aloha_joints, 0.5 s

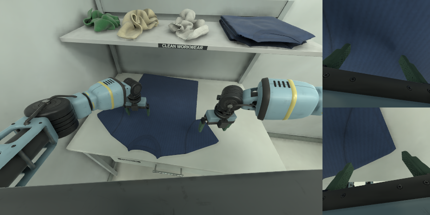R joints 109 53 -114 113 -96 70 -120, 420 -269 907, 0 0 -100, 0 -100 0, 110. L joints 90 12 -94 53 82 -75 36, 588 113 840, 0 0 -100, -11 -99 0, 110. Torso joints 483. Base. Head -3 49. Camera 135 -4 1403, 66 -3 -75, -5 -100 0
[1.564, 0.210, -1.637, 0.926, 1.423, -1.306, 0.634, 1.00, 1.904, 0.931, -1.996, 1.968, -1.684, 1.214, -2.093, 1.00, 0.483, 0.000, 0.000, 0.000, -0.051, 0.849]

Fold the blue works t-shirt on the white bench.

[1.563, 0.231, -1.640, 0.973, 1.418, -1.309, 0.600, 1.00, 1.904, 0.931, -1.996, 1.967, -1.684, 1.213, -2.094, 1.00, 0.483, 0.014, -0.033, 0.059, -0.054, 0.846]
